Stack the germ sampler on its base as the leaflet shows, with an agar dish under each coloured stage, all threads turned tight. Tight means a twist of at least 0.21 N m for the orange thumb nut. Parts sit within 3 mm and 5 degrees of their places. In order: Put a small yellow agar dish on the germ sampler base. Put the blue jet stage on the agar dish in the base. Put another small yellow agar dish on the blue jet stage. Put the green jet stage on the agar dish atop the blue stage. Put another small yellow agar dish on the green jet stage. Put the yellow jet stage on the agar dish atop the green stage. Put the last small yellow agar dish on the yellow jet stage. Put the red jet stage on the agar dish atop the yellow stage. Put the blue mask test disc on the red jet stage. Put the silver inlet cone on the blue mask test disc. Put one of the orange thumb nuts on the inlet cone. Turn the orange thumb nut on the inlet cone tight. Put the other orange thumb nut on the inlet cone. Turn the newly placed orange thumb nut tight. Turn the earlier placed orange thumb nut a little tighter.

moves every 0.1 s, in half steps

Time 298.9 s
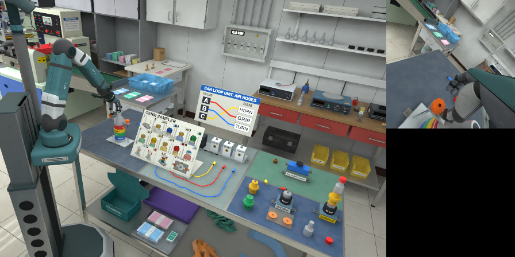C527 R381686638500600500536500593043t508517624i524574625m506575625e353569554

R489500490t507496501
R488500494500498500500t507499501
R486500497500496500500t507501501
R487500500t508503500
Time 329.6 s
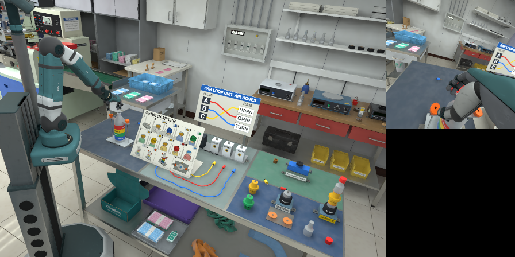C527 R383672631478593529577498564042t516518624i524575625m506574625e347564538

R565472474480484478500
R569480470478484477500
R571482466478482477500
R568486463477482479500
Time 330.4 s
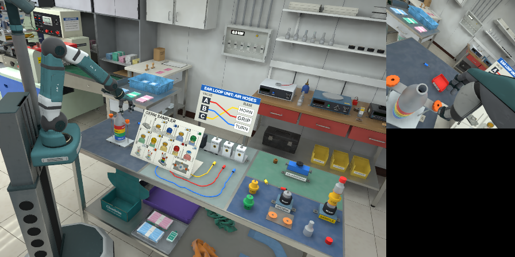C527 R406673618499600501561500579041t516519624i524575625m506574625e350565537

R508566493
R502562496
R501552498
R501530498
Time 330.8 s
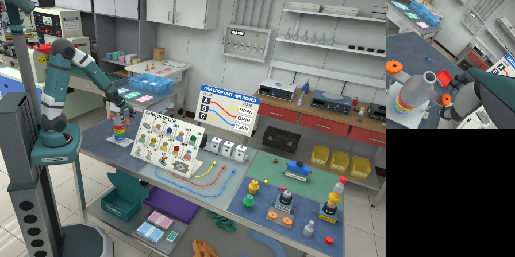C527 R406685618499600500561501579041t516519624i524575625m506574625e356567545

hold
R500500500
hold
R500500500499496497500t500505500i500496500m500496500
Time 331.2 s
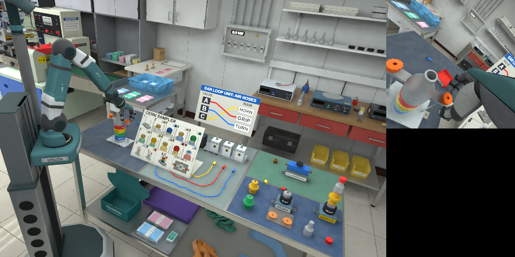C527 R406686618500600500561500580041t516519624i524575625m506574625e357567546

R497500501492476485500
R495500502483454471500t499500500i500499500m501500500
R492500503481442461500t500507499i499498500m500497499
R492500503483440458500t500504500i500496500m500495500
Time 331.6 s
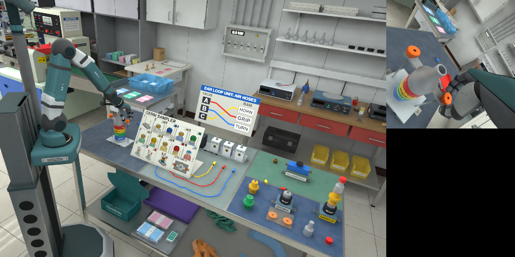C527 R406686618522597493532499595031t515525624i524571625m506570625e356567546

R491502500488444453500t500504500m500496500
R490504497491450455500t500503500i500496500m500496500
R492502498495468470500t500504500i500496500m500496500
Rm500496500
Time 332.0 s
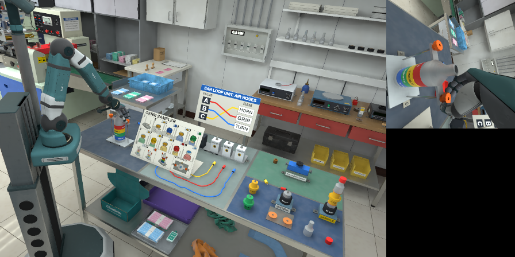C527 R406686618547588499502500600023t516528624i524566625m506566625e355567546

Rt499500500i500501500m500499500
Rt501511497i499496499m500495498
Rt502523492i498490497m499490495
Rt503529488i498486495m499486493
Ri498487496m499486494
R500498500501502503500t503528489i498487496m500485494
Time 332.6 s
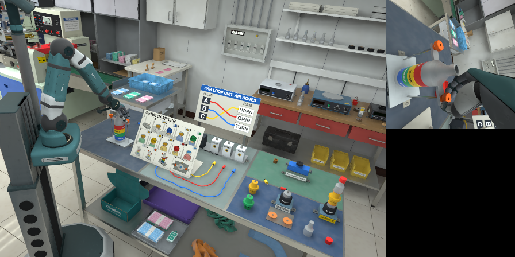C527 R406686618547588499502500600019t515531624i523565625m506565625e355567546

R504498502503518517500
R508496502504536531500
R509496500508546538500
R509496500510548539500
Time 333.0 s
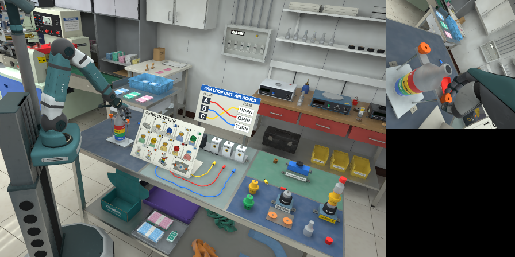C527 R406686618526596493527500596019t512531624i524564624m507565625e355567546

R510498498513550536500
R511498496515552532500
R509496496519552530500t510528488
R507498495521552529500
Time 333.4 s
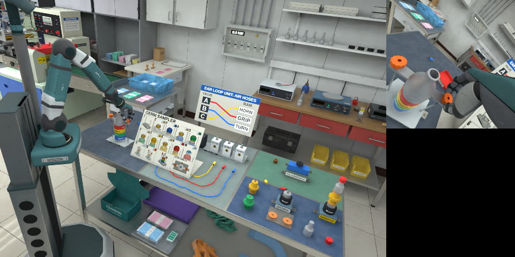C527 R406686618501600500560499580017t508532623i524563624m507564624e357567546

R507498495524552528500t513528488
R506498492525552526500
R506500492528550523500t515528489m498486494
R505500491532550521500
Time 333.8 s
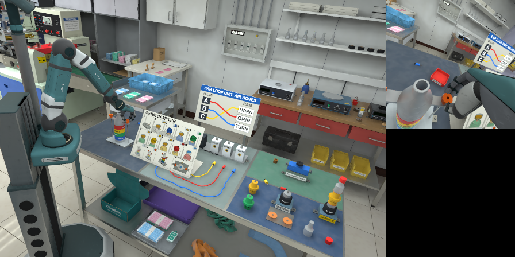C527 R406686618486597522584500554017t508532623i524563625m507564624e357567545

R503502490537548519500t517527489i498488496
R503504490537544516500
R501502494524528510500
hold
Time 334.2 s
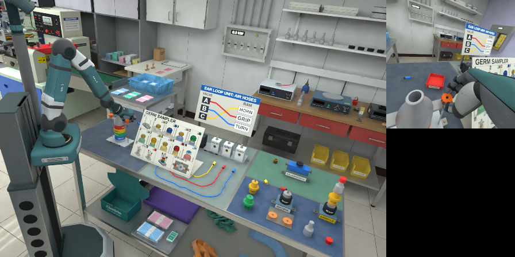C527 R406686617485589544595500532017t510532623i524564625m506564624e357567545

Rt517527489i497486495
hold
R502500501t513521493i498489497m499489496
R502500501498498499500t504508498i500496499m500496499
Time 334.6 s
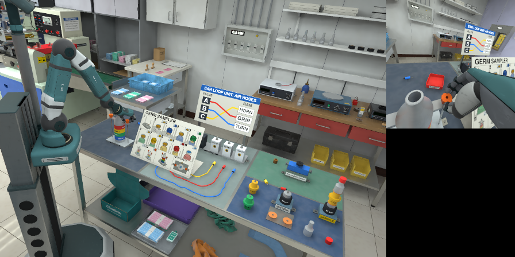C527 R406686617485589544595500532018t511532623i524565625m505564624e357567545

R501500503496496498500t499499500i500501500m500501500
R501500503496496498500t499497500i500503500m500503500
R502500501495496497500t500496500i500505500m500505500
R501500503484482492500t504493501i500506500m501507501
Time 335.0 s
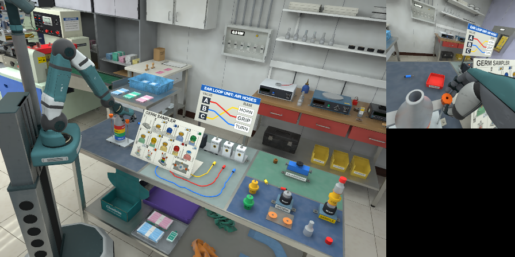C527 R407686617485590540593500536026t509527623i524569625m506568624e357567545

R499498506470466485500t506493501i500503500m501504501
R498496508463452479500t505496501
R498496508463446477500t502499500i500499500
R496498507464442473500t501501500
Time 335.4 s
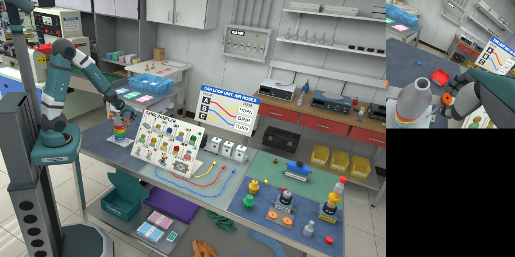C527 R407686618491599511575499566033t514523624i524570625m507571625e357567545

R495500506470440471500
R493500505474440467500
R491500504478440464500
R490500502481442461500
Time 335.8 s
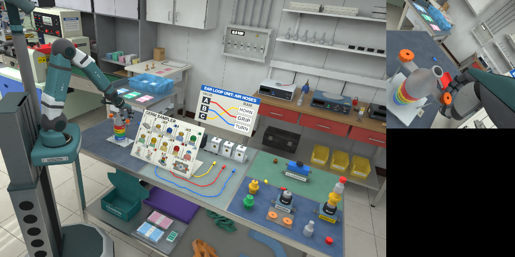C527 R406686618515599494541499591032t515523624i524570625m507571625e356567546

R490502502484444461500t500504500i500495500m500495500
R491502500489444456500
R489504499491450455500t500504500i500495500m500495500
R492502498497468471500t500504500i500497500m500495500
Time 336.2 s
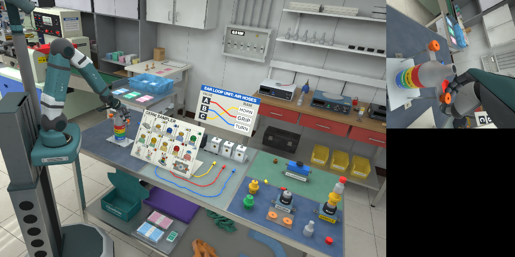C527 R406686618546589498504500600024t515527624i524566626m507566626e355567546

R496500498499488488500i500499500m500495500
Rt500499500i500498499m500499499
Rt501510497i499492498m499494497
Rt502522493i498486496m499489495
R500500500500504504500t503529488i497483494m499485493
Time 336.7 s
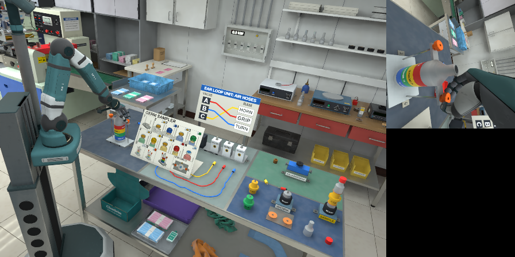C527 R406686618548588499502500600019t515530624i524565626m506563625e355567546

R502498501502518519500t503528489
R504496500503534533500t503528489i498483494m500486494
R506496501507544539500
R507496499510548539500t506528489
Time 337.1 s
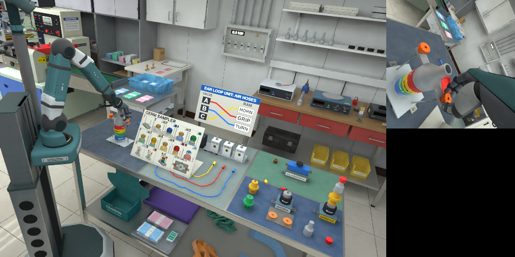C527 R406686618526596493527500596018t511530624i525563625m507563625e355567546

R508496497513550536500
R508496497517552533500
R507498495518552531500t511529488i496486495
R508498493520552531500
